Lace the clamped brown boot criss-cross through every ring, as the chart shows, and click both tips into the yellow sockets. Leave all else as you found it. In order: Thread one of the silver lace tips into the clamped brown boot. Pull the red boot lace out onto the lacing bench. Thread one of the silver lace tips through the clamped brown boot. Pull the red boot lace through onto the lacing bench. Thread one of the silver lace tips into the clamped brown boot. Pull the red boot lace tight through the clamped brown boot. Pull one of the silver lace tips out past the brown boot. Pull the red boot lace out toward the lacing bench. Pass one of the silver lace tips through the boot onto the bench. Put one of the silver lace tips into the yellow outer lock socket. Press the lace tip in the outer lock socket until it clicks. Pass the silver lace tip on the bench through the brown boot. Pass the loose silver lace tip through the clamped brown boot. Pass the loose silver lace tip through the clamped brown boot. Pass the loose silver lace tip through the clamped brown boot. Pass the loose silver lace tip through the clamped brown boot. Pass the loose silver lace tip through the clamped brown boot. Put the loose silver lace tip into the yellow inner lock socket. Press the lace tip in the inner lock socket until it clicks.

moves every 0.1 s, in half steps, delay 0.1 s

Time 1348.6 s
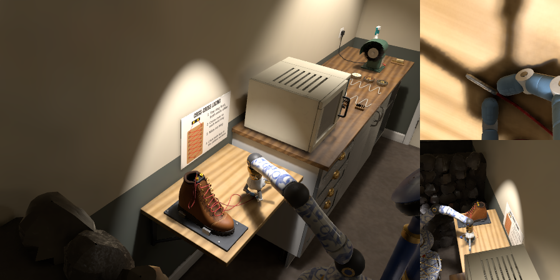C533 R569808601515598515431521431081t500389626i515508632m485509632e591731518

hold
R502504500
hold
R500500500
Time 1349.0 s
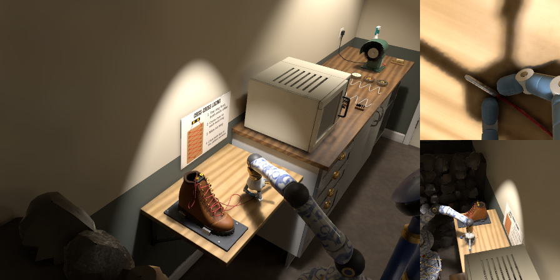C533 R569808601515598515431521431081t500389626i514508632m485509632e591731518

Ri501500501
hold
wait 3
R502502501t500515513i499499501m501499501
Rt500534520i496498500m504498500
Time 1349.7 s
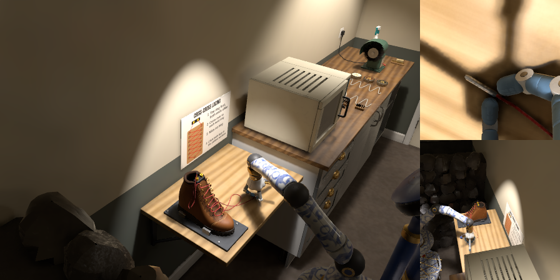C533 R569808601515598515431521431081t500389627i514508632m485509632e591731518

R502502501
R502502501i496498500m504498500
Rt500512502i496498501m504498501
Rt500512501i497498501
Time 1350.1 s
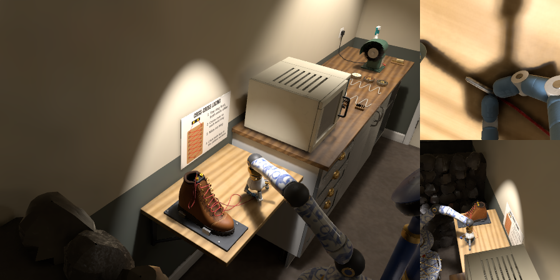C533 R569809601515598515431521431052t500422646i510506632m489506632e591731519

Ri496498501m504498501
Rt500505500i501500500m499500500
Ri500501500m500501500
Rt500498500
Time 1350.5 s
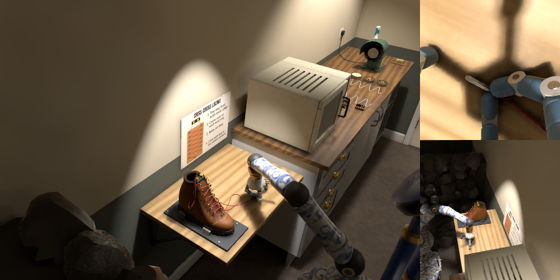C533 R569808601515598515431521431043t500432647i509505633m491505633e591731519

Rt500498500
R500502500t500495501i498499499m502499499
Rt500502502i495497496m506497496
Rt500509503i490494493m510495493
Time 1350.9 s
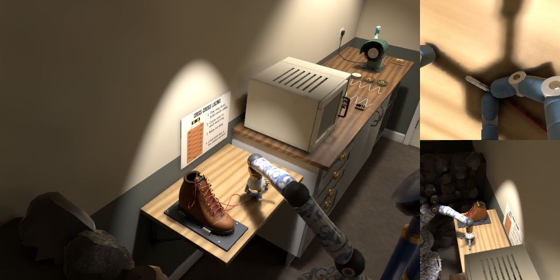C533 R570809601515598515431521431045t500428647i509505632m491505632e591731519

Rt500515502i488493490m512494490
Rt500499500i488495491m512495491
Rt500481495i489498492m508498495
Rt500481496i492500496m507500497
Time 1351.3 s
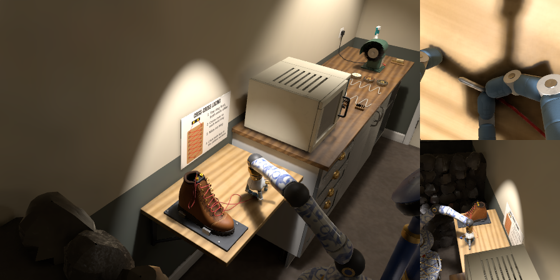C533 R570809601515598516431522431038t500435649i508500630m492500630e591731519

Rt500482495
Rt500484492m507500496
Rt500484492
Rt500485491m506500497
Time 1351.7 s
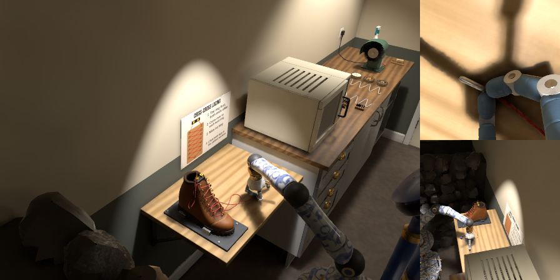C533 R570809601515598515431521431055t500410641i508500631m492501631e591731519

Rt500485490i493500496
Rt500488491
hold
hold
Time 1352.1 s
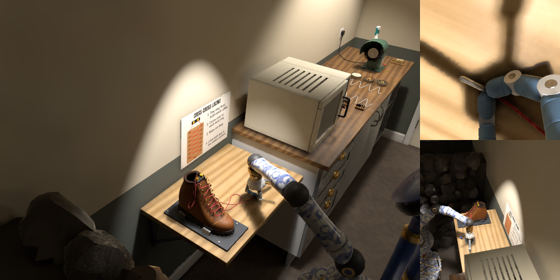C533 R570809601515598515431521431066t500393630i508500631m492501631e591731519

hold
R500494500
R500488500
R500482500
R500476500
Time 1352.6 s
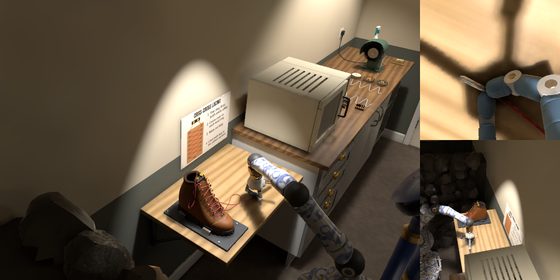C533 R569808601515598515431521431068t500391629i508500631m492501631e591731518

R500466500
R500458500
R500462500
R502474500
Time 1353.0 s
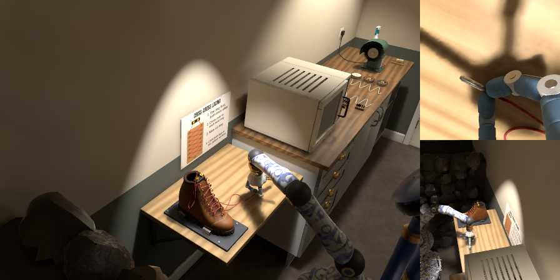C533 R569801601515598515431521431068t500391629i508500631m492501631e593729518

R500486500
hold
hold
hold
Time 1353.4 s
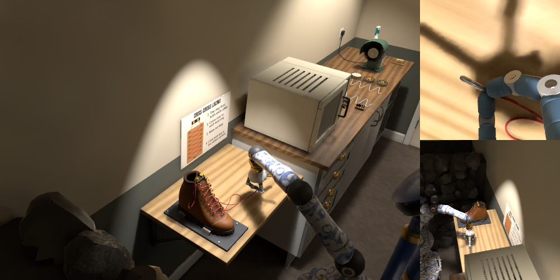C533 R570797601515598515431521431068t500391629i508500631m492501631e594728518

hold
hold
hold
hold
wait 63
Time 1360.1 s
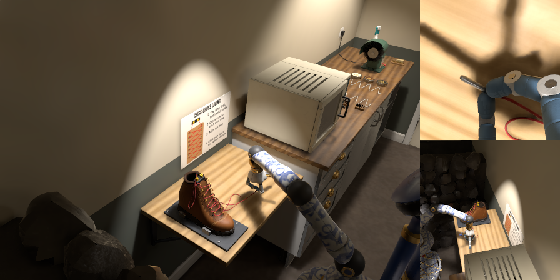C533 R569798601515598515431521431068t500391629i508501631m492501631e594728518

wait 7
R498486500500498502500
R497470503501496504500
R495440503504494509500
R493416506505492513500
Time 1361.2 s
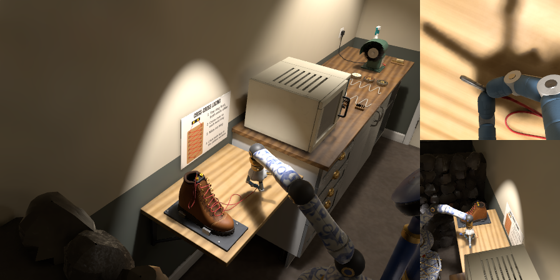C533 R569793602512598516432520430068t500391629i508501631m492501631e595727518

R493398506506492515500e528476496
R490392509508490515500
R487390507508488517500
R487388507508488517500
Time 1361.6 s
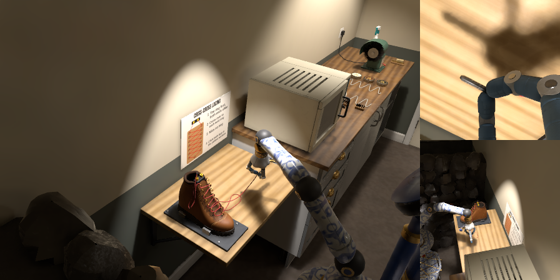C533 R566772603501598522435517426068t500391629i508501631m492501631e601722517

R484390504508490519500
R477390499509490522500
R467392489509488531500
R457396481509486537500
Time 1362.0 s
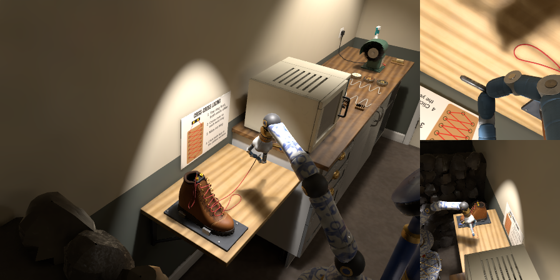C533 R562749603485595527439512422068t500391629i508501631m492501631e607719520

R446402471510486541500
R439406467510486545500
R434408464509488549500
R432410463511488549500e524476464
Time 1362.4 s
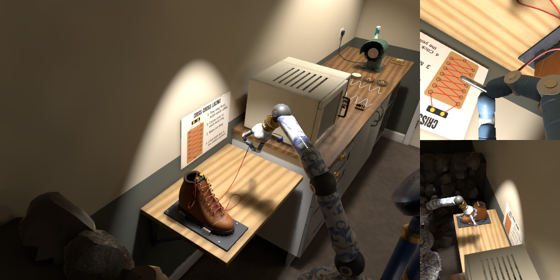C533 R550728597455584530445500417068t500391629i508501631m492501631e613715518

R428416455512490544500
R426422445513492540500
R425432435514498532500
R423444426516504523500
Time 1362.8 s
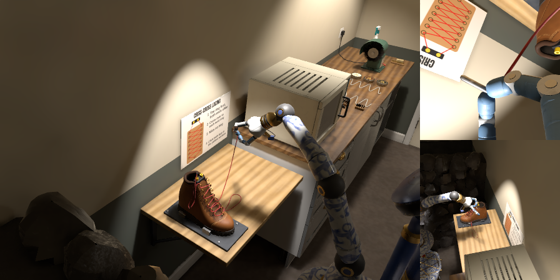C533 R534710587431564533451492413068t500391629i508501631m492501631e617711510

R419456416516508515500
R420462412515508511500
R420466412514510509500
R419468410514510509500
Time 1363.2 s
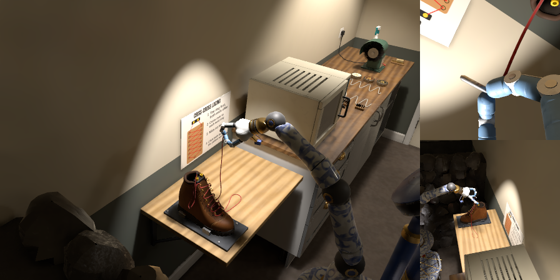C533 R518701570427553543448496415068t500391629i508501631m492501631e618708499

R421476406514508509500
R422490405512506509500e465512449
R424506405511504510500
R426520402508504508500
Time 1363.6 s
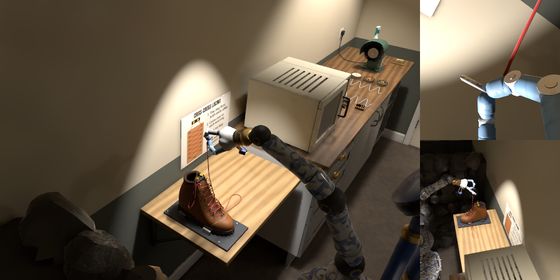C533 R502697551426544551443500418068t500391629i508501631m492501631e612710490

R430532403506502507500
R433538405504500507500
R433542407504498507500
R433544407505500505500
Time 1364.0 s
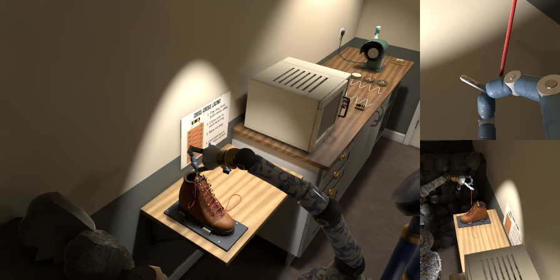C533 R487704531425538554442500419068t500391629i508501631m492501631e606714479

R436552410505500505500
R439560416
R446570426501498504500
R448580434e468542452
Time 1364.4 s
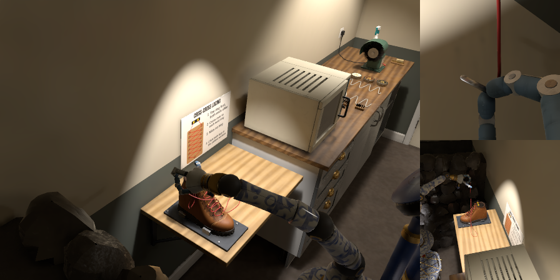C533 R474715512424535555442501419068t500391629i508501631m492501631e599721469

R453584441
R456588444
R460592450
R462592451
